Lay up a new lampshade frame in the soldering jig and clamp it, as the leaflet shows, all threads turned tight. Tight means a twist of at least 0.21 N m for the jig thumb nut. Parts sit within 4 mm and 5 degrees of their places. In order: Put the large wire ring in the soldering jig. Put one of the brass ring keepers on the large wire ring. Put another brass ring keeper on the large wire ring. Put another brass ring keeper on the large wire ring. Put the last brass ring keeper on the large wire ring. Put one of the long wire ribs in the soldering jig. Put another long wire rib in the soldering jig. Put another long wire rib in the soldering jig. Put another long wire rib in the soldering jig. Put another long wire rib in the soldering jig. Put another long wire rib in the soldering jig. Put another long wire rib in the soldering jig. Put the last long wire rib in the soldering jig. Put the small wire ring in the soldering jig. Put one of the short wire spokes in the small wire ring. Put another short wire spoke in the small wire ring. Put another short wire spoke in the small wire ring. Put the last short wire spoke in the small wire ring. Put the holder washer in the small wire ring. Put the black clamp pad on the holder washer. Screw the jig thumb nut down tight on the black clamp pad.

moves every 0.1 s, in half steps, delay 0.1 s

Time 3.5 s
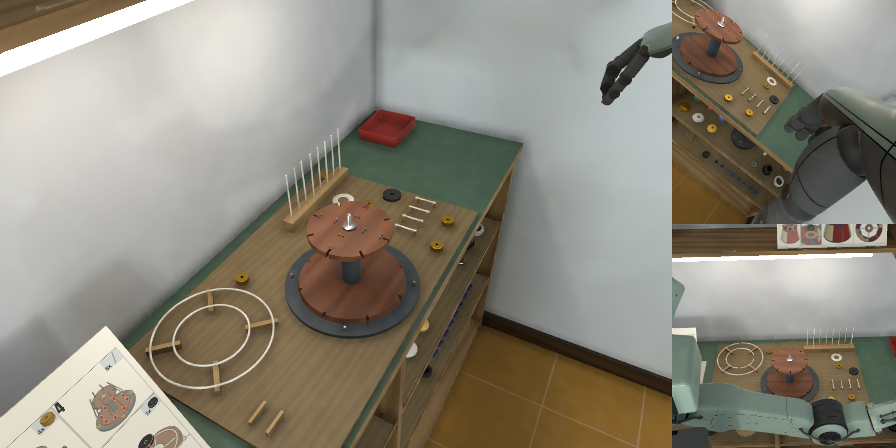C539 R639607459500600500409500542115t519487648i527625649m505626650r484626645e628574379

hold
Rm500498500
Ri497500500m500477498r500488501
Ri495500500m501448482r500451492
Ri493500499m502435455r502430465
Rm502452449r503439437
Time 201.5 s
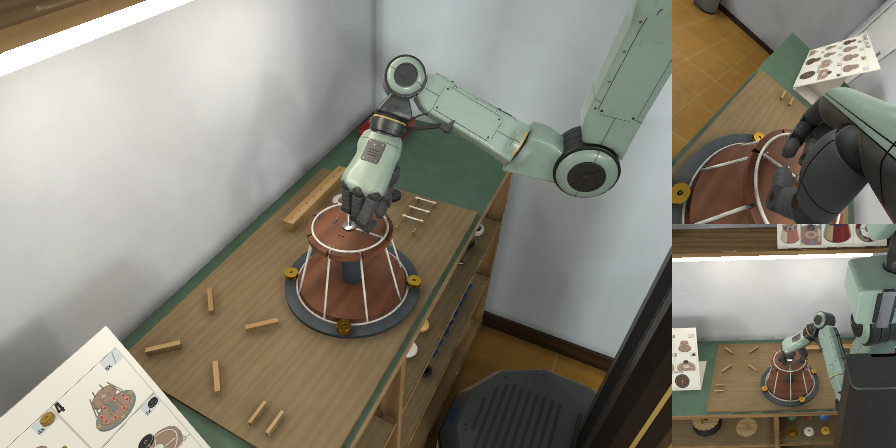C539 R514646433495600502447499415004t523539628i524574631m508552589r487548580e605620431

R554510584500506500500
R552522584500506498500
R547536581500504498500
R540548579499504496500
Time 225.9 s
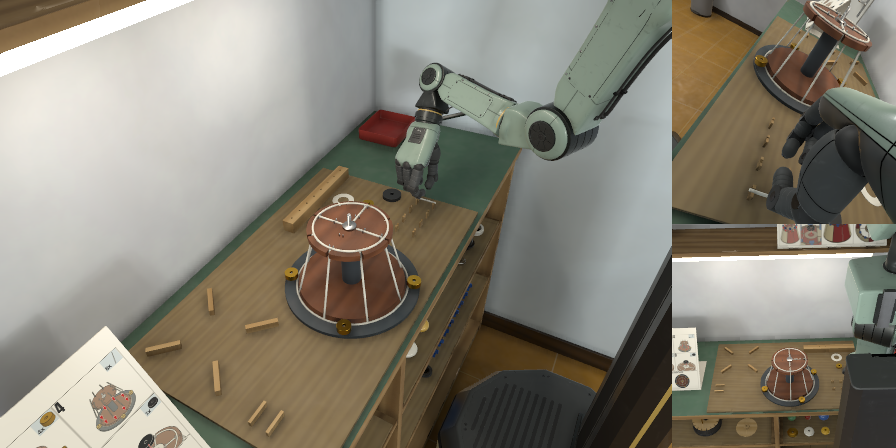C539 R548681495512599491441499419005t522539628i524573631m508553589r487548580e598616455

R512540514499482496500
R506540507499490496500
R501536504499498496500
R500522500
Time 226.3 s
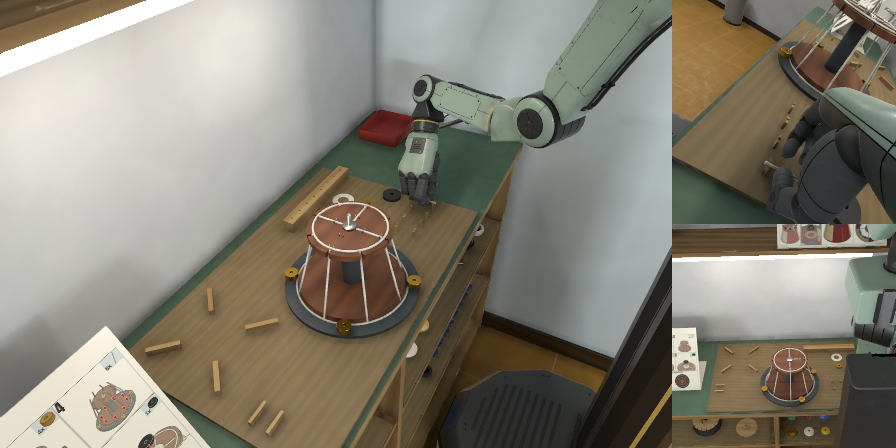C539 R550690497515598490449500414005t522539628i524573631m508553589r487548580e595613460

hold
hold
Rt500501500i500499500
Rt500505500i500495500
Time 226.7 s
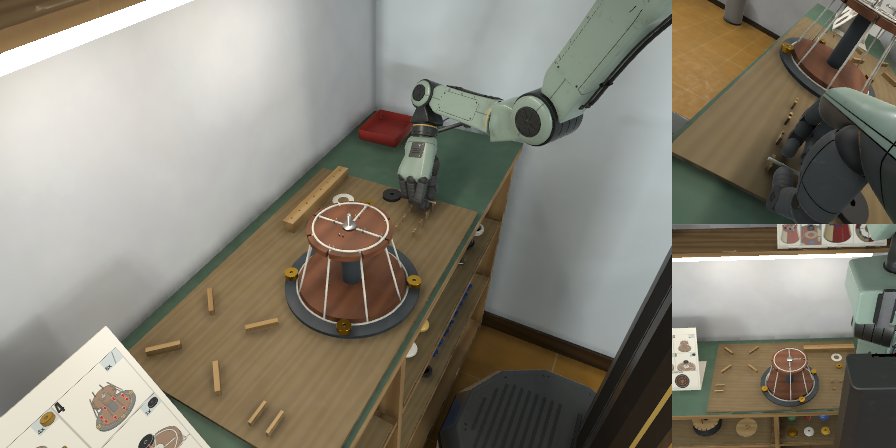C539 R550690497515598491448500414004t522539628i524573631m508553589r487548580e595613460

hold
Ri500495500
Rt500503500i500495500
Rt500503500i500495500
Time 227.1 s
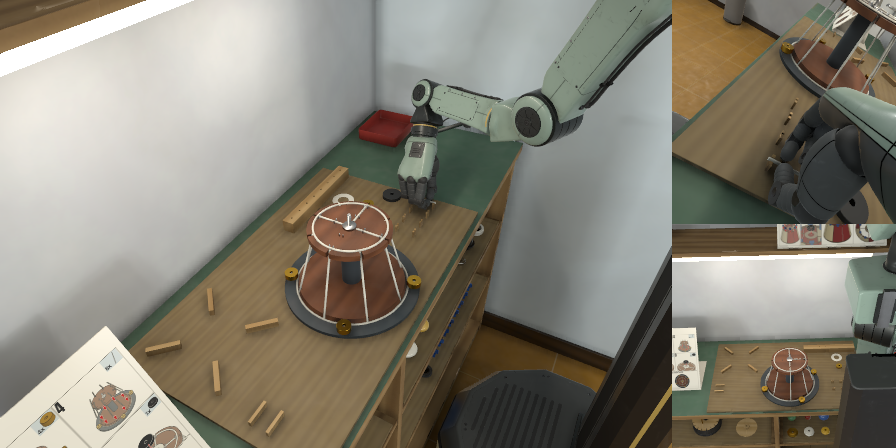C539 R550690498515598491448500414000t522544628i524568631m508553589r487548580e595613460

Rt500503500i500495500
Rt500504500i500496500
Rt500500499i500499499
Rt501502498i501497497m500500498r500500498
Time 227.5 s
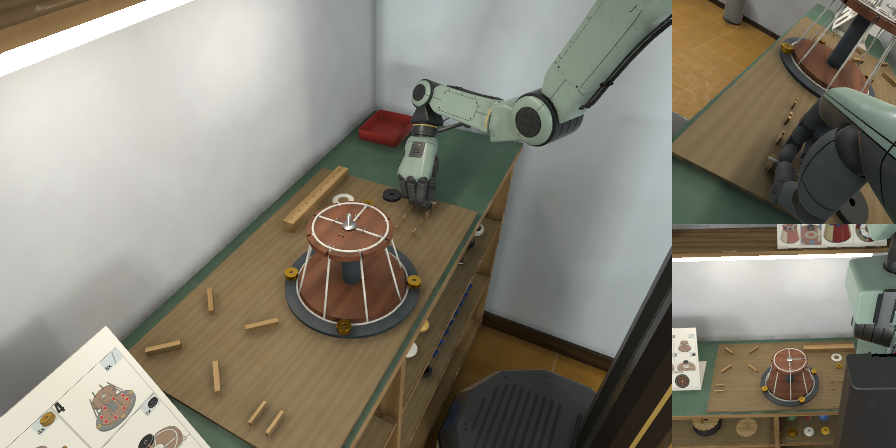C539 R550690498515598491448500414000t522546629i525564631m508553589r487548580e595613460

Rm500500496r500500496
Rt501503499i501497499
Rt500503499i500497499m500500496r500500496
Rt500504499i500496499m500500496r500500497
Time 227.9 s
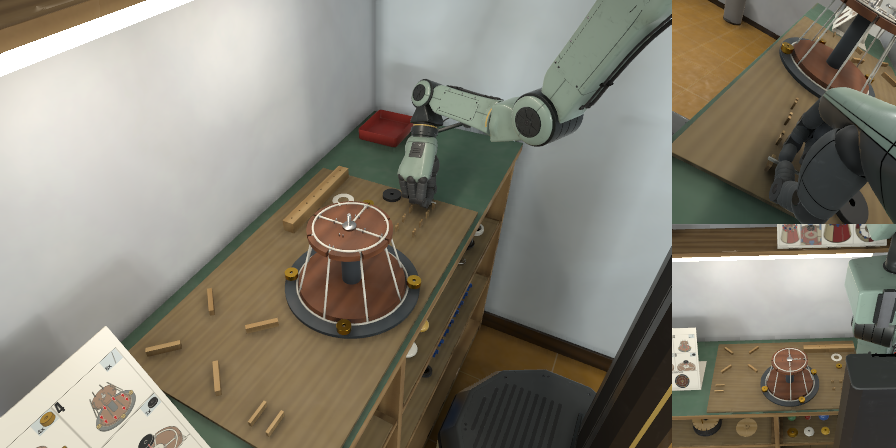C539 R550690498515598491448500414000t523547628i526563630m508553585r487548576e595613460

Ri500496498m500500496r500500497
Rt501505498m500500496r500501497
Ri501495498m500500496r500501497
Rr500501497
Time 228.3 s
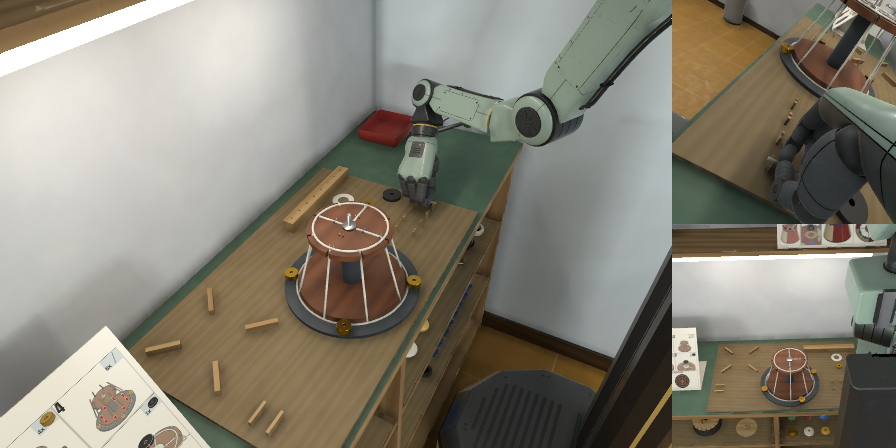C539 R550690498515598491448500414000t522547628i525563630m508553580r487549572e595613460

R500498500m500500497r500501497
R500484500
R498466499t501506497m500501498r500501498
R488456484502510501500
